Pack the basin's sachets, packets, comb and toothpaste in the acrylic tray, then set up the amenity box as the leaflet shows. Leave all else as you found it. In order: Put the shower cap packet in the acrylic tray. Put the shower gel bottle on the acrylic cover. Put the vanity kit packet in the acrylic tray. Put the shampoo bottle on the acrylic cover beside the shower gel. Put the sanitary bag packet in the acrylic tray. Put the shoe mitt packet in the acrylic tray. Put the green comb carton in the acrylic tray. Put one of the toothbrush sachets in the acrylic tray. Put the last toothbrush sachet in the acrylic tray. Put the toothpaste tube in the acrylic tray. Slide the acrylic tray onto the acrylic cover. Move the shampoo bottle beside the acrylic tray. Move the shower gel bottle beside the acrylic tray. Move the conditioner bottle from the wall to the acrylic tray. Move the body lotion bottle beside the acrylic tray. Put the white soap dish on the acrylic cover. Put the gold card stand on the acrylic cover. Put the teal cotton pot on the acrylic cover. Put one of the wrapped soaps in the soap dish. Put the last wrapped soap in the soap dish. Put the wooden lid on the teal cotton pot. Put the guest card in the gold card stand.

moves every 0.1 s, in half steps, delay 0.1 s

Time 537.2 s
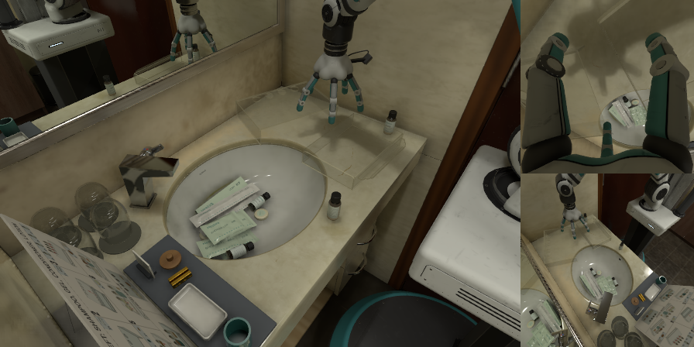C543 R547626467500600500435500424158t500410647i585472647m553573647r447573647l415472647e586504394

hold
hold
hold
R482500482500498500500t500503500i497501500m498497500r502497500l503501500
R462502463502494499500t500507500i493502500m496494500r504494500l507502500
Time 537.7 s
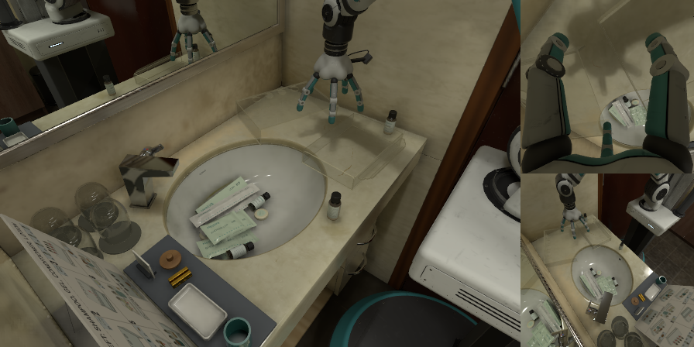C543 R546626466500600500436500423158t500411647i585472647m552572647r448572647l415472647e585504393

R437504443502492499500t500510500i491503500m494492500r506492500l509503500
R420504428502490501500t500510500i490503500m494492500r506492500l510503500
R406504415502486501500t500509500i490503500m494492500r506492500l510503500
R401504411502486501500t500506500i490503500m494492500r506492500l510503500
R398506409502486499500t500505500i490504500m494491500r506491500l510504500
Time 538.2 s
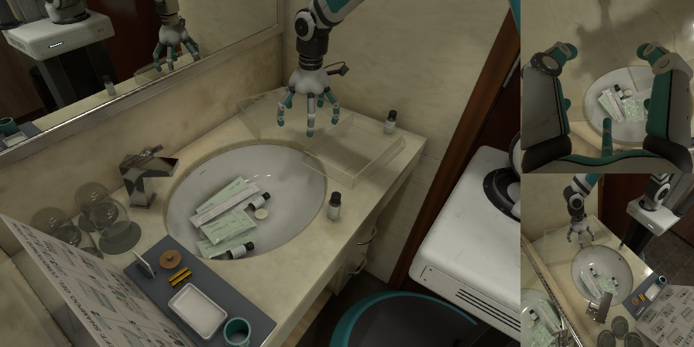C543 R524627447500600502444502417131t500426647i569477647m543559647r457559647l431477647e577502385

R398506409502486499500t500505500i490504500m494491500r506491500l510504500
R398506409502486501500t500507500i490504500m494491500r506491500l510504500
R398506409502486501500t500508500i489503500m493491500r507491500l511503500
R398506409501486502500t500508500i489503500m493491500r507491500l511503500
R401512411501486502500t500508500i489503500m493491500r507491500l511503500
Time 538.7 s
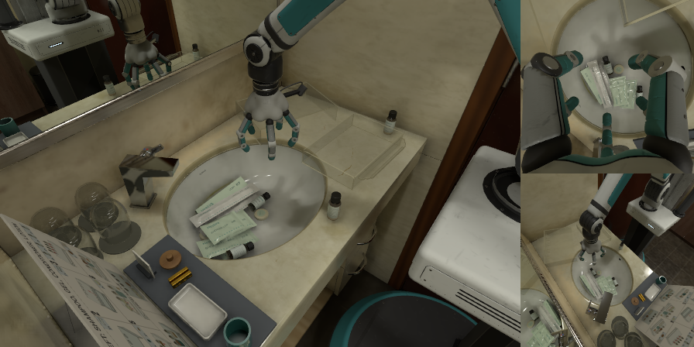C543 R496629423501600505455505411102t500436647i554482647m533546647r467546647l446482647e564505376

R404526414502486501500t500509500i496502500m497496500r503496500l504502500
R409546418502486499500t500509500i496502500m497496500r503496500l504502500
R418570428502486499500t500509500
R431590437502486501500t500505500
R445596449501488502500t500501499i498500499m499498499r502498499l502500499
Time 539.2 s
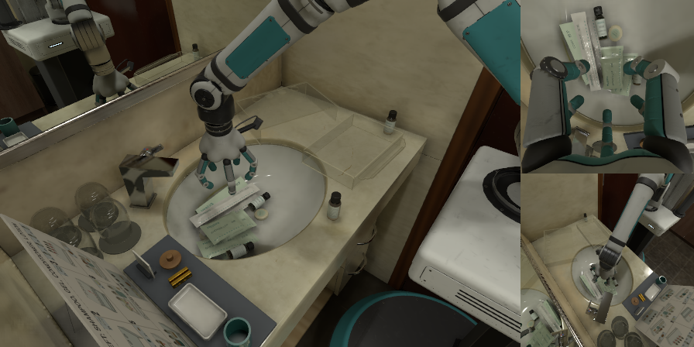C543 R472644402501600508467508406084t500449647i547485647m529540647r471540647l452485647e547518370

R457588461501490502500t500504499i493502499m496494499r504494499l507502499
R469568474501492502500t500502500i499500500m500500499r500500499l501500500
R480544483m501502500r499502500
R491520492501498502500i503499500l497499500
hold
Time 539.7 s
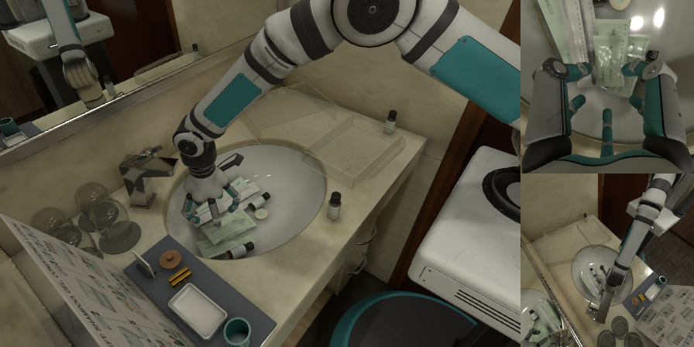C543 R464660395501600508473508404081t500451647i545485647m528539646r472539646l454485647e537530369

hold
hold
R502498499
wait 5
R504496501
hold
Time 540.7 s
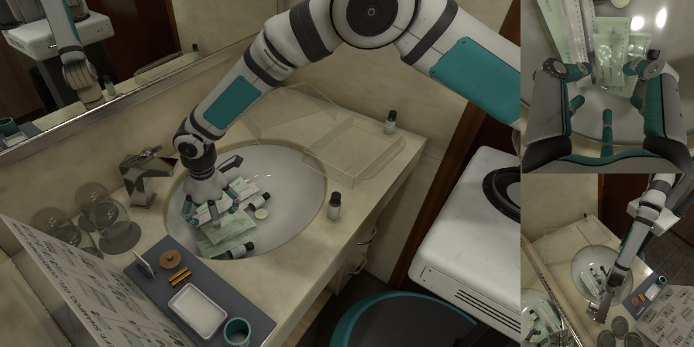C543 R464661395500600508473508404082t500451647i547485646m529540646r472540646l453485646e537530369

hold
hold
R504514499
R505532496
R505550496
R503558497
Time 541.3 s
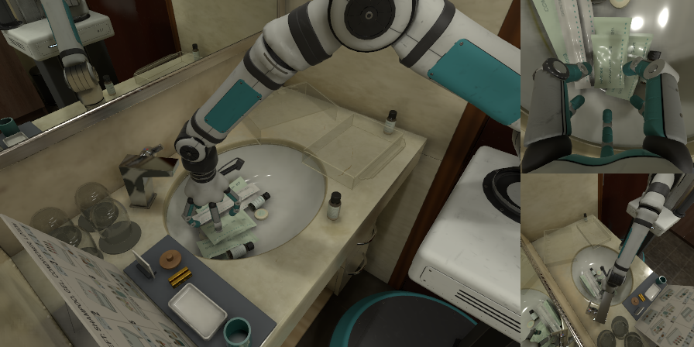C543 R464665395500600508473508404082t500451647i547485646m529540646r472540646l453485646e535533369

R504556499
R504544499
R502530499
R502520499
R502510499
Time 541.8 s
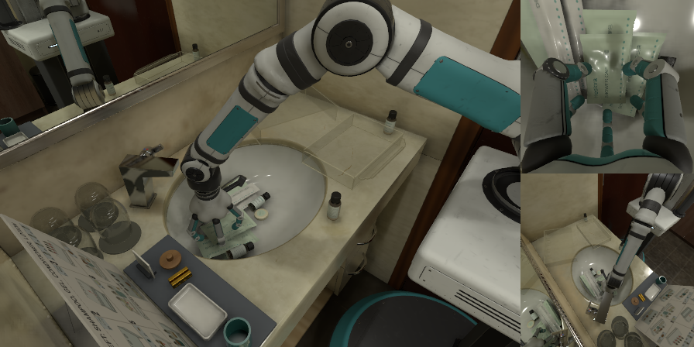C543 R465678395500600508473508404082t500451647i547485646m529540646r472540646l453485646e532541370

hold
hold
Rt500502500i499500500m499499500r500499500l501500500
Rt500505500i496501500m497496500r502496500l505501500
R502498501t500505500
Rt500505500i495501500m497496500r503496500
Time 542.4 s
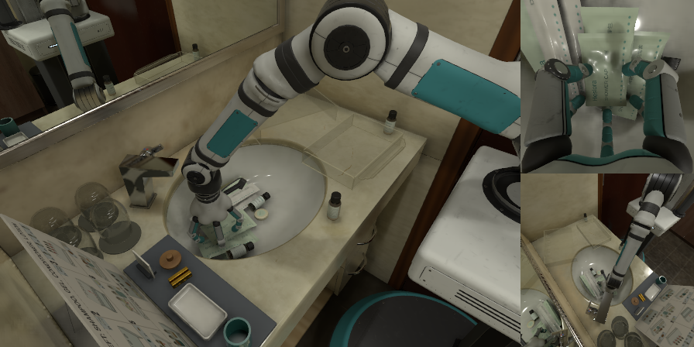C543 R465679395500600508473508404075t500455647i544486646m527537646r473537646l457486646e532541370

Rt500506500i496501500m497496500r503496500l504502500
Rt500506500i496502500m497496500l504502500
Rt500506500i496502500m498496500r503496500l504502500
Rt500506500i496502500m498496500l504501500
Rt500506500i496501500m497496500r503497500l504501500
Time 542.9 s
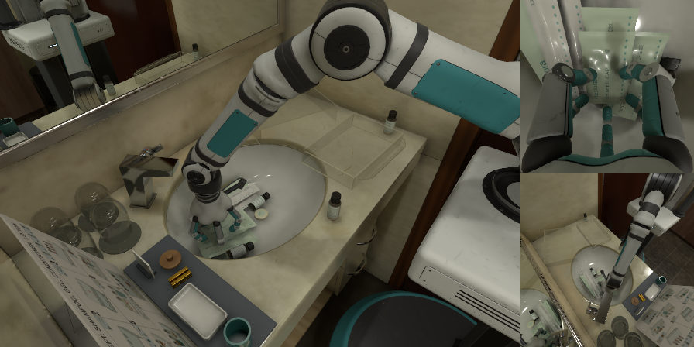C543 R465679395500600508473508404062t500463647i539488646m524532646r476533646l461488646e532541370

Rt500506500i496501500r503497500l504501500
Rt500506500i496501500m497497500r503497500l504501500
Rt500505500i496501500m497496500r502496500l504501500
Rt500505500i496501500r502496500l504501500
Rt500505500i496501500m497496500r502496500l505502500
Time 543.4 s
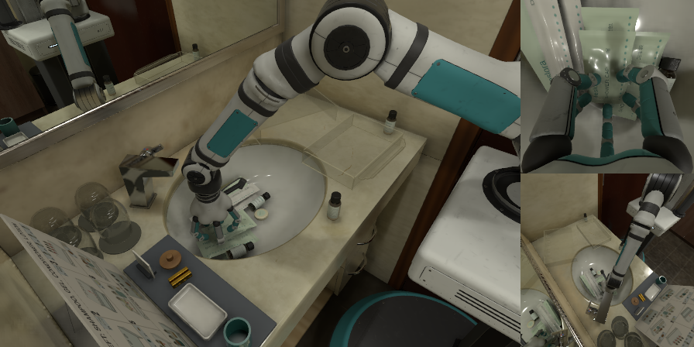C543 R465679395500600508473508404048t500472647i533489646m520528647r480528646l467489647e532541370

Rt500505500i496501500m497496500r503497500l505502500
Rt500506500i496501500m497496500r503497500l505502500
Rt500506500i496501500m497496500r503496500l505502500
Rt500506499i496502500m497495499l506502499
Rt500506499i496502500m497495499r503496500l506502499
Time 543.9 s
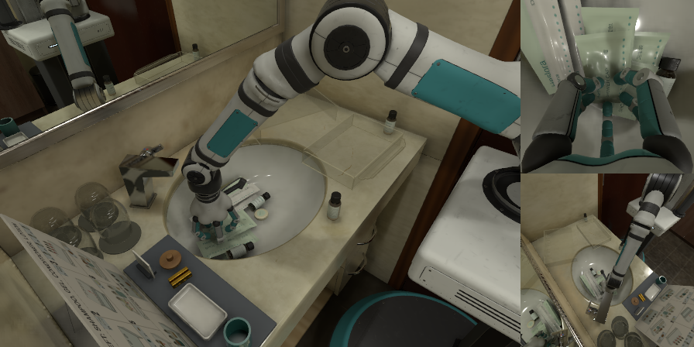C543 R465679395500600508473508404034t500480647i527491646m516523647r484523647l473491647e532541370

Rt500506500i496502500m497495500r503496500l506502500
Rt500505500i495501500m497496500r503496500
Rt500505500i495501500m496496500r503495500l505502500
Rt500505500i495501500m496495500r503495500l506502500
Rt500504499i495502499m496495499r504495499l507502499
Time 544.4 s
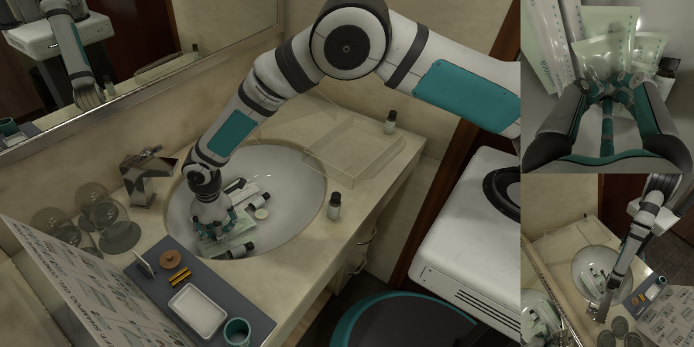C543 R465679395500600508473508404022t500487648i522493647m513518648r487518647l479494648e532541370

Ri495502500m496494499r504495499l507502499
Ri495502500m496494499r504495499l507502499
Ri495502499m496495499r503495499l507502499
Ri494502499m496495499r503495500l507502499
Ri494502499m497495499r503495500l506501499
